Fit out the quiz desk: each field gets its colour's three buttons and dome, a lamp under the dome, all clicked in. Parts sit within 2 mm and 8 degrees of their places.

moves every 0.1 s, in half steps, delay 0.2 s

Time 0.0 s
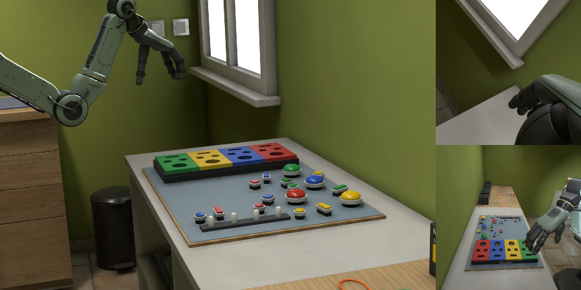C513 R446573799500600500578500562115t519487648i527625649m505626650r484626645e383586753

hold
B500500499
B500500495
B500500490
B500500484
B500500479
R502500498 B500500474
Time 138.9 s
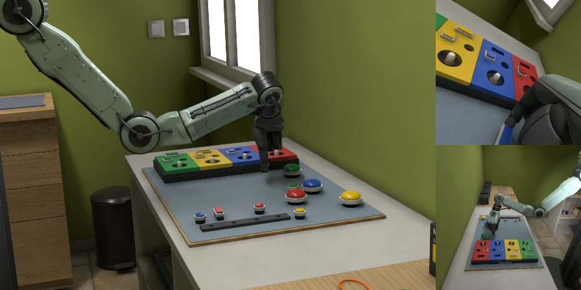C513 R524624720500600500514500599024t519525648i520584650m508552581r487549572e443590678

R483484551500536500500
R482492549500536500500
R482494549500536500500m500501499r500501499
R483496547500534500500
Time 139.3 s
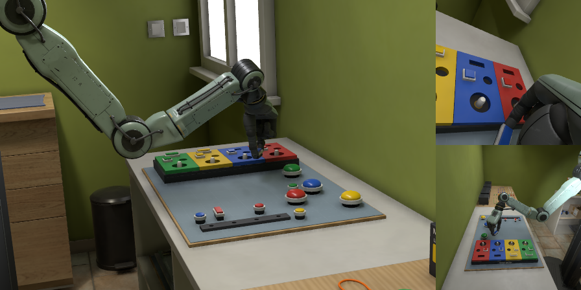C513 R520618732500600500539500592024t519525648i520584650m508553577r487551569e436595683

R485498546500534500500
R485500546500536500500
R483500545501536498500
R483500547501536498500
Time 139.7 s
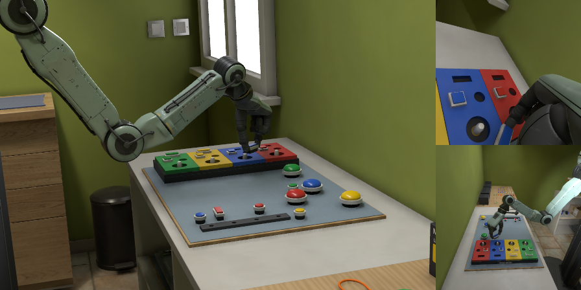C513 R517617742500600500562500578025t519525648i520584650m508554576r487552568e430598688

R482500549500536500500
R482498551500536500500
R483500553500536500500
R481500559500534500500
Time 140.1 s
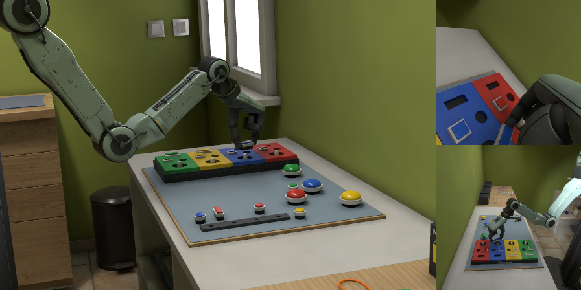C513 R513617753500600500582500558025t519525648i520584650m508554576r487552568e424599694

R478500564500534500500
R476504564498526499500
R479508559499516498500
R487512540501508498500
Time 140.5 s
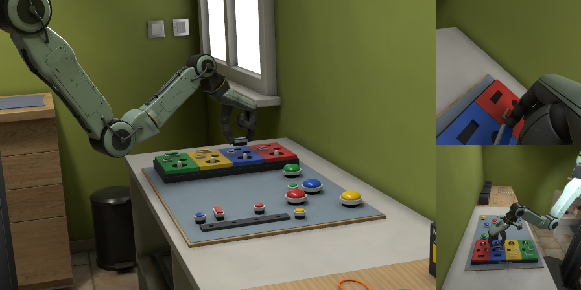C513 R509617766500600500594500534025t519525648i520584650m508554576r487552568e422598703

R492516521
R496510507
hold
hold
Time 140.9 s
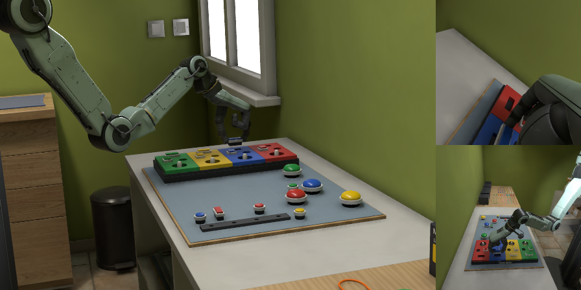C513 R505620775500600499597500526025t519525648i520584650m508554576r487552568e420596708

R501504498500502500500
R501508498500504500500
R501510498
R500510500
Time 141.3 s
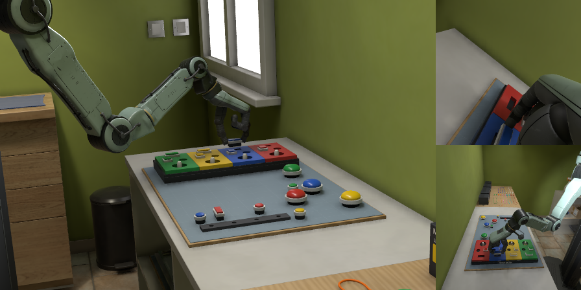C513 R505621775501600499597500526025t519525648i520584650m508554576r487552568e420597708

R500510500
R500508500
R500506500
R500506500
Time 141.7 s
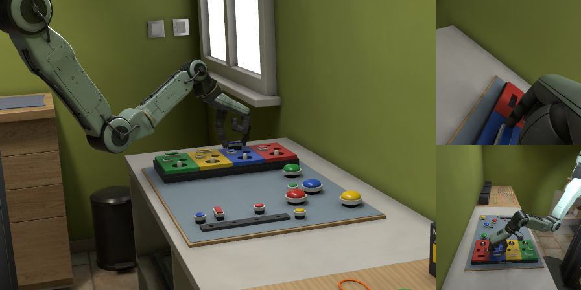C513 R505623775500600499597500525025t519525648i520584650m508554576r487552568e419597708

hold
hold
hold
R500500500t500510499i501491498
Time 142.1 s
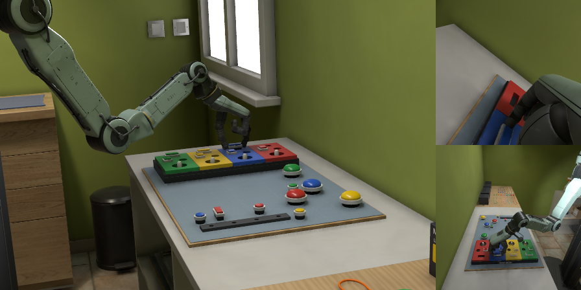C513 R505624775500600499597500525025t519525648i520584650m508554576r487552568e419597707

Rt500503500i500497500
Rt500499500i500501500
hold
Ri500501500
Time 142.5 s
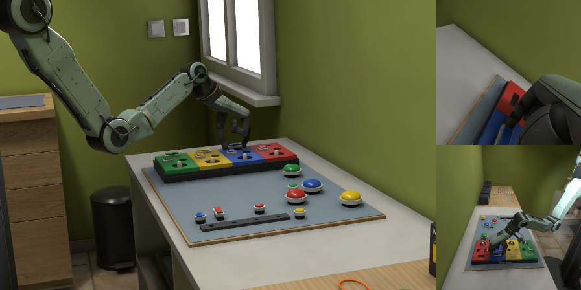C513 R505624775501600500597500525026t519524649i520584650m508554576r487552568e419597707

Rt500499500
Rt500497500i500503500
Rt501494500i500507500m500499504r500499503
Rt501496500m500499507r500497507
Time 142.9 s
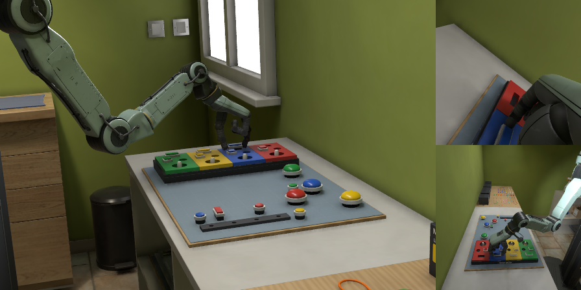C513 R505624775500600500597500525028t519523649i520586650m508554576r487552568e419597707

Rt500499500m500500507r500497508
Rt500501500m500500507r500499507
R500488500m500499506r500500505
R496476499499500502500m500499505
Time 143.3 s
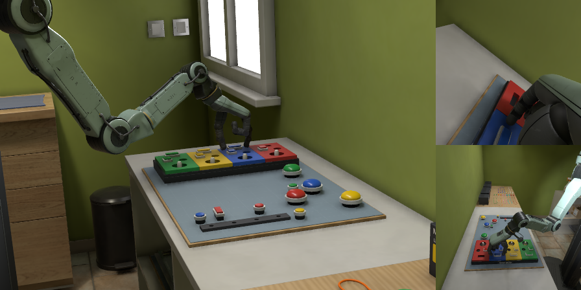C513 R505624775500600500597500525036t520518649i520593650m508553582r487549574e419597707

R483474493498500508500
R468482489497500512500
R462490487498500514500
R462500487498500514500
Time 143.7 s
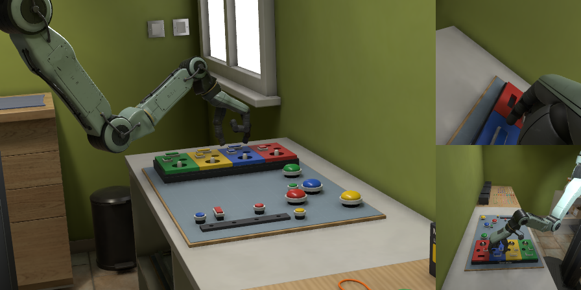C513 R504620774498600499597502525034t520519649i520593650m508552589r487549579e420597708

R477508492497500510500
R494514498
R502520501
R502528499
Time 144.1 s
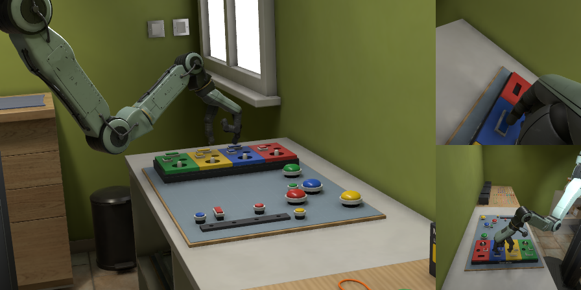C513 R496620772490599498596511525034t520519649i520593650m508552589r487549579e419597707

R501538498i500502500
R501544498
R499544498i500505501
R495540496i500507502
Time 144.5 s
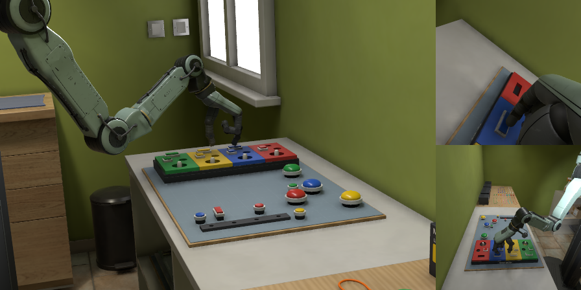C513 R497621772492600499597508525032t520519649i520589649m508552589r487549579e418598707

R492524498i499509502
R492510498i499509502
R496498499i500508501
R498488499i500507501
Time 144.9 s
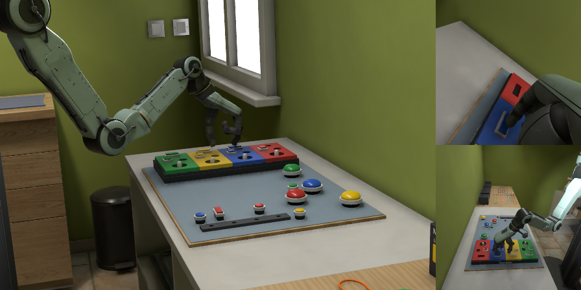C513 R497621772493600499597507525032t520519649i520589649m508552589r487549579e418598706

R500488500
Ri500498500
Ri500496499
Ri500496499
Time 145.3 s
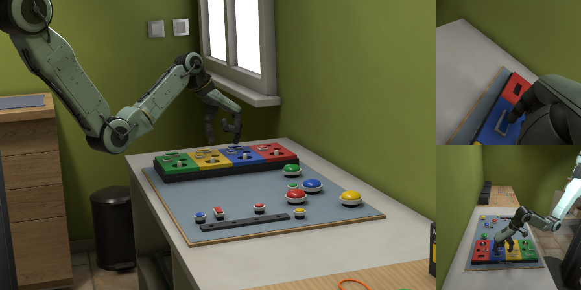C513 R496619772490599497596511525037t520519649i519597651m508552589r487549579e419597708

R501498498t500497500i500501500
R499490489t500494500i500506500
R498484477t500491500i500509500
R496486447t500492500i500508500
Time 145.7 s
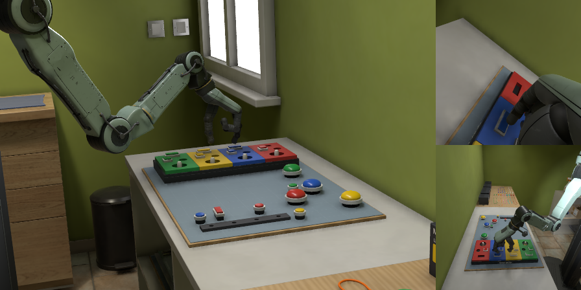C513 R496619772489599497596511525035t520519649i519594650m508552589r487549579e419597708

R496492418
R497496399
R496498395
R495500393
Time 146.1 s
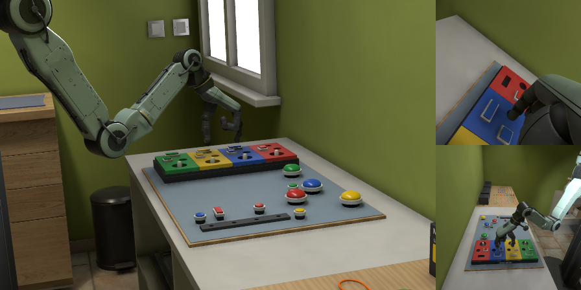C513 R495616761489599497596511525049t520509649i519603650m508552589r487549579e418600702

R493502390
R495500393
R495500393499502502500
R495500399500512500500
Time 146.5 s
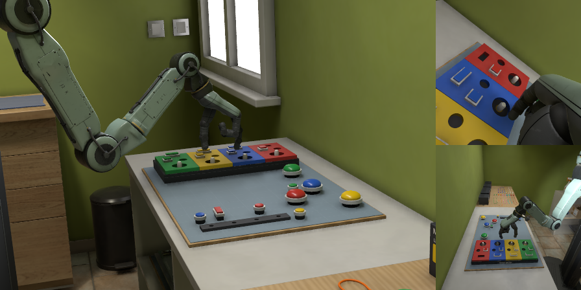C513 R494616737490599498596511525050t520509649i519604650m508552589r487549579e412605690

R495502405499524498500
R496502418499532498500
R495500428499536496500
R497500437499538496500
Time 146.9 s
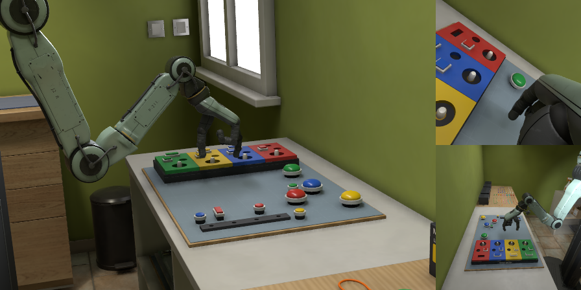C513 R493616715490600499598510516050t520509649i519604650m508552589r487549579e407609680

R498500441499538496500
R497500445501538496500
R496500447501536496500
R496500449499536496500
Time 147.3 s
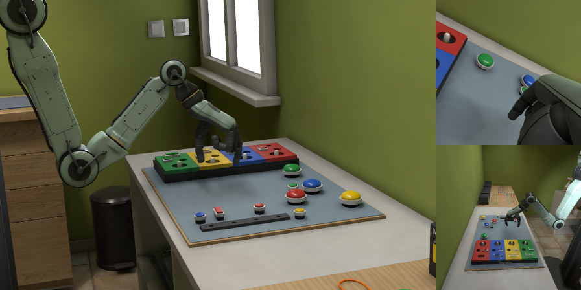C513 R492616700494600503599507488050t520509649i519604650m508552589r487549579e402610677

R497500451499538496500
R497500451501538496500
R497500451501536496500
R496500453501536498500
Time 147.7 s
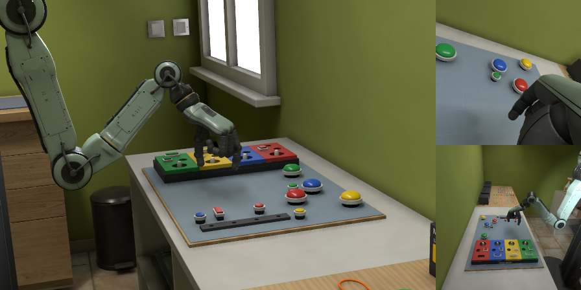C513 R492616689498600505592504461050t520509649i519604650m508552589r487549579e398611675

R496500453499538498500
R497500451499538496500
R497502451501536496500
R496502449501536496500
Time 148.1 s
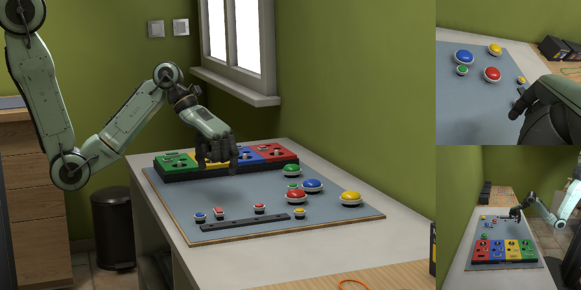C513 R491616678502600506577502436050t520509649i519604650m508552589r487549579e398611674

R496500447499536496500
R496500447499536496500
R497500445501538496500
R496504441501538496500
